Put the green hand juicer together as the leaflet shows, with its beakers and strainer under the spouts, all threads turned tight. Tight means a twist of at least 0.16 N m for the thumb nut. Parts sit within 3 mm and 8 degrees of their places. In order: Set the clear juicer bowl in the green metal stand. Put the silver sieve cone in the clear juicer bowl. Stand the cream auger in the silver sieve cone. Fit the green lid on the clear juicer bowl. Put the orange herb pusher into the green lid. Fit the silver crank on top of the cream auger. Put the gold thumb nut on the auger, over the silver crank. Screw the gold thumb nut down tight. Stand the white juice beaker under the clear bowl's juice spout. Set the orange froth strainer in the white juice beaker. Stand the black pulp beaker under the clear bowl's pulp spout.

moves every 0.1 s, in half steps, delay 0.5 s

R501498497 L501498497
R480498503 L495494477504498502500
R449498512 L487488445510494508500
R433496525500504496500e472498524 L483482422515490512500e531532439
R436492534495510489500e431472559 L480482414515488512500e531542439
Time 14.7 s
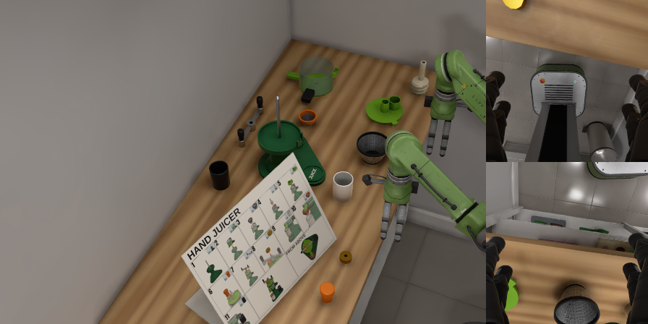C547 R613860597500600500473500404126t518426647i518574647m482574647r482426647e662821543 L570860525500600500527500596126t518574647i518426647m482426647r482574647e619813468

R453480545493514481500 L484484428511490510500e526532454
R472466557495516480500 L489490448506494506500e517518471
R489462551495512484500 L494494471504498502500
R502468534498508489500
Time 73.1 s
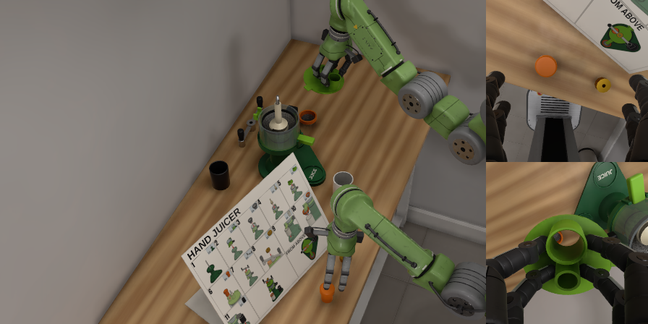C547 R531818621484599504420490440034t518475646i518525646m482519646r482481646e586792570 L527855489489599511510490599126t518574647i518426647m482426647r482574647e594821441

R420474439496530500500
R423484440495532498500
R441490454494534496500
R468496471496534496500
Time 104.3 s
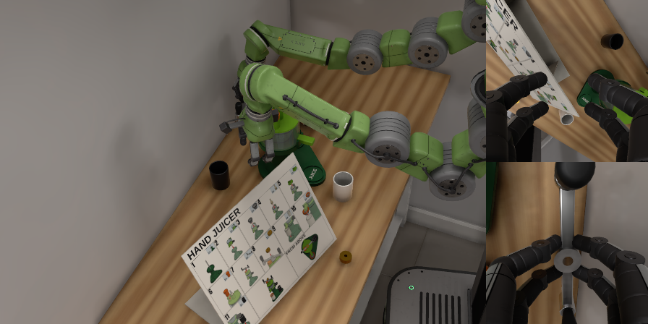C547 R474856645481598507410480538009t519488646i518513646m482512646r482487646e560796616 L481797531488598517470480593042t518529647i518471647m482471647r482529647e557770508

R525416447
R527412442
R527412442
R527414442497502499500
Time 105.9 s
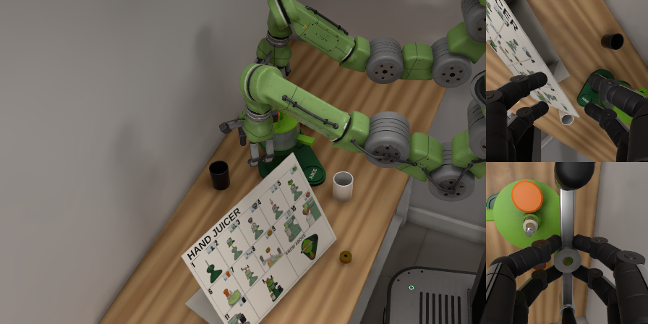C547 R494805604479598508411478539009t519488646i518513646m482512646r482487646e571787598 L481797531488598517469480593042t518529647i518471647m482471647r482529647e557769508

Re513460500
hold
hold
hold
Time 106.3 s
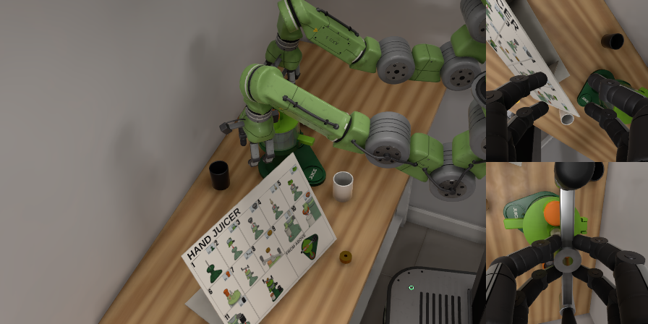C547 R496806599480598509411478539009t519488646i518513646m482512646r482487646e574786594 L481796531488598517469480593042t518529647i518471647m482471647r482529647e557769508

hold
R505498497
Rt500515493
hold
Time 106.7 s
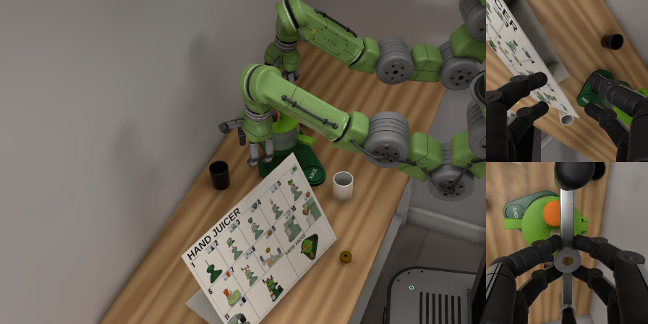C547 R496806600480598509410479539009t519488646i518513646m482512646r482487646e574786594 L481796531488598517469480593042t518529647i518471647m482471647r482529647e557769508

hold
hold
R504498500
R504502500
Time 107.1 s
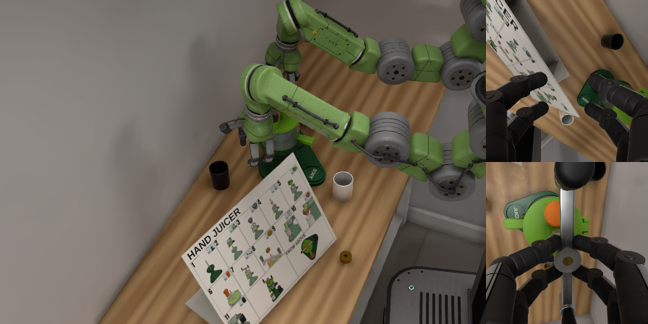C547 R497806599480598509410479539009t519489646i518513646m482512646r482487646e574786594 L481797531488598517469480593042t518529647i518471647m482471647r482529647e557769508

R504508503499498498500
R504510503
R503508501
R503508501498500501500e499506503
R504508500e501504502
R504508500e501502502
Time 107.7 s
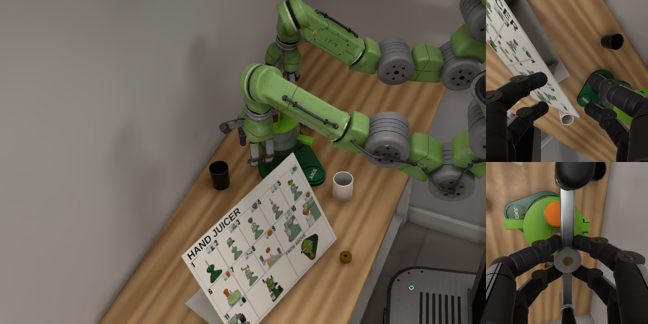C547 R497807599481598508410479539009t519489646i518513646m482512646r482487646e574787594 L481796531488598517469480593042t518529647i518471647m482471647r482529647e557769508

R504508498e500504500
R504508498e498504501
R504508498e500504500
R503508501e501502502
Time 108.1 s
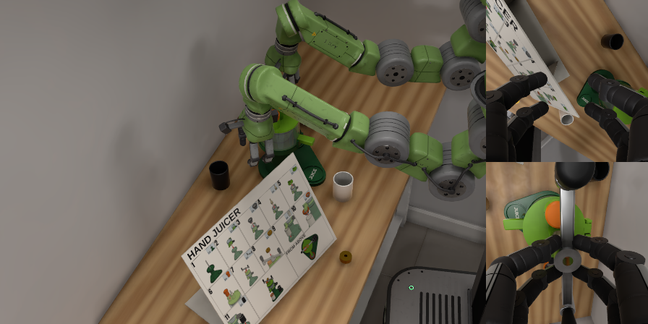C547 R497809600481598507410480539009t519489646i518513646m482512646r482487646e575788595 L481796531488598517469480593042t518529647i518471647m482471647r482529647e557769508

R503508501e503500501 Le496502500
R504508500e500502500
R504508498e498504501
R503508501e498506501
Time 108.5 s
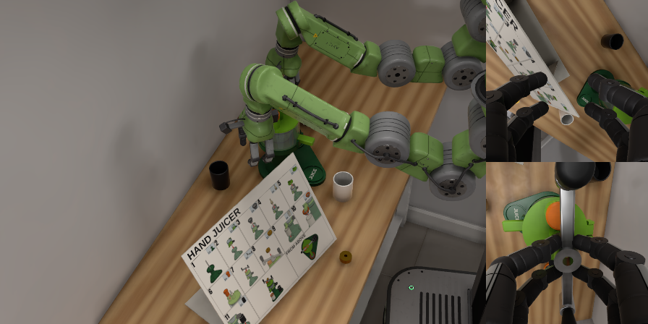C547 R497812599481598507410480538009t519489646i518513646m482512646r482487646e576789595 L481796531488598517469480593042t518529647i518471647m482471647r482529647e557769508

R503508501e496506502
R504508500e499508498
R504508498e500506500
R502510499
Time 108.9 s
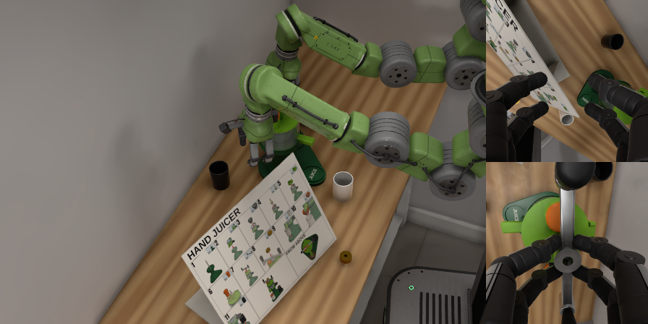C547 R497814599481598507410480538009t519489646i518513646m482512646r482487646e577790595 L481797531488598517469480593042t518529647i518471647m482471647r482529647e557770508

R503508501
R502508499
R502506499
hold
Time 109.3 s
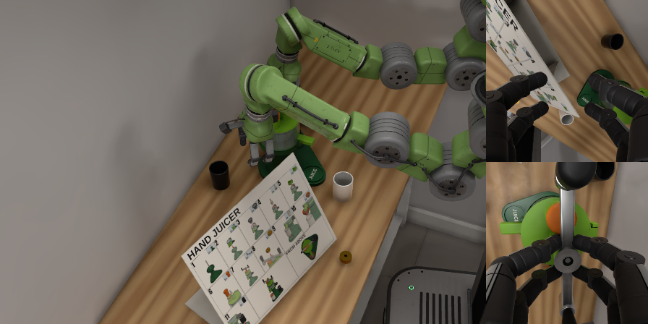C547 R497816599481598507410480539009t519489646i518513646m482512646r482488646e577791595 L481796531488598517469480593042t518529647i518471647m482471647r482529647e557770508

hold
hold
hold
R502498499t499511495i500487495m500487495r500514494 L523530479498488496500
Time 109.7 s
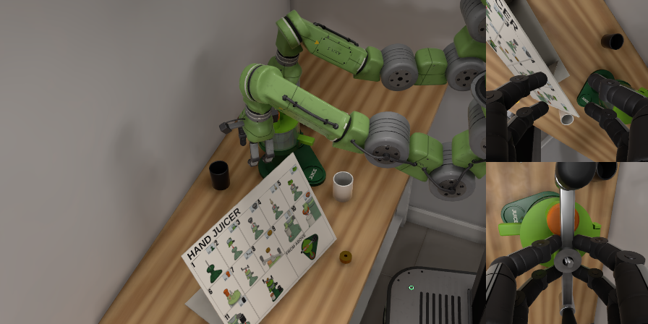C547 R497819599481598507410480539009t519489646i518513646m482512646r482487646e578793595 L481796531488598517469480593042t518529647i518471647m482471647r482529647e557770508

R502498499500498500500t500504498i500495498m500496498r500505498 L544564458497476495500
Rt500499500i500501500m500501500r500499500 L555578450496472496500
Ri500501500m500501500r500499500 L559576453496474496500
R504494498t500499500i500502500m500502500r500499500 L560576459495474494500
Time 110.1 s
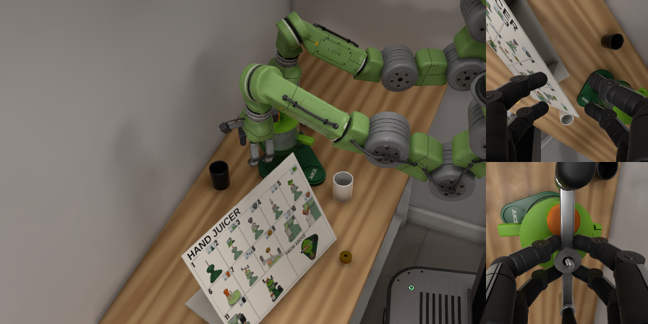C547 R497819600481598507410480539009t519489646i518513646m482512646r482487646e578793595 L481796531488598517469480593042t518529647i518471647m482471647r482529647e557770508

R503490501500502500500t500498500i500502500m500502500r500498500 L563578464493476495500
R503470501t500494500i500505500m500505500r500495500 L564580472490476494500
R503448501498500501500t500493500i500506500m500507500r500493500 L563582479489476492500
R504434503485502501500t500494500r500495500e491446513 L564582486487478493500
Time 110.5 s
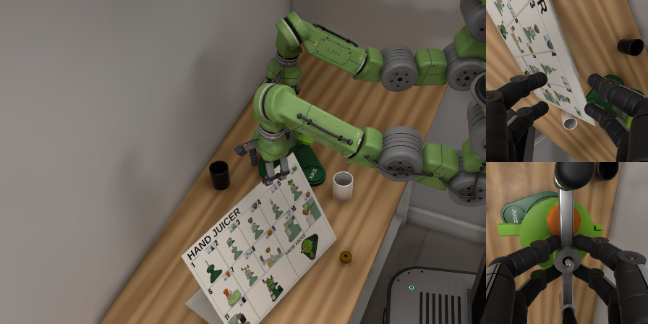C547 R497819599481598507410480538013t519487646i518515646m482514646r482485646e577793595 L492813521488599512450484585042t518529647i518471647m482471647r482529647e568782504

R501436511472504498500m500503500r500497500 L567580491487478493500
R493444539466504499500e488434547 L571578498487476491500e549564500
R486458570466504499500e483438560 L572578502485476492500e547564499
R481474592470504499500e475458571 L570578505486478494500e526532498
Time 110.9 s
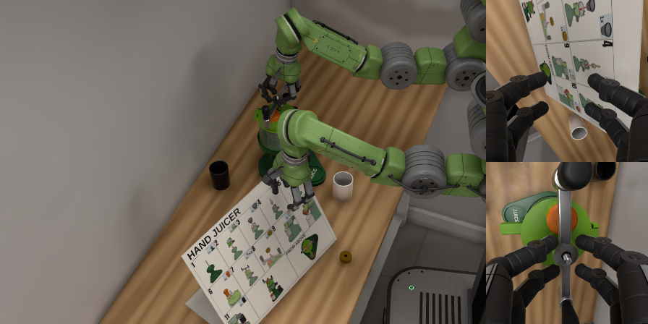C547 R497813599481598507410480538022t519481647i518519646m482519646r482481646e576789595 L504828515491599504437491577042t518529647i518471647m482471647r482529647e581794502

R485488604475502499500 L569576504487478496500
R493512606477502498500 L572578497489476496500
R500528603479504499500 L572578491493474499500
R508538597479504499500 L555576488500472500500
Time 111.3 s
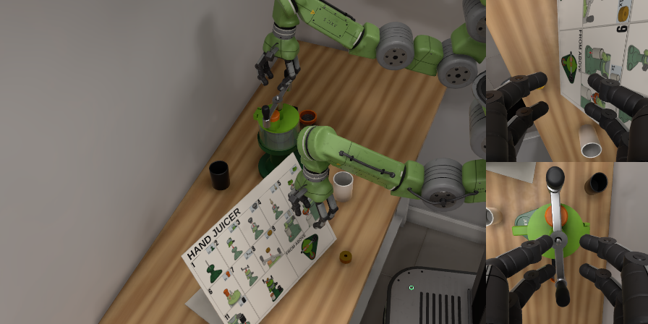C547 R494801608482597483411491545027t519478647i518522646m482522646r482478646e574775604 L520847514496600492423502564042t518529647i518471647m482471647r482529647e593807502

R512544590481502498500 L537572488507470501500
R509536567487502500500 L518556491515470504500
R504522540494502501500 L506540495520472504500
R504508516498500501500 L502524495517480503500
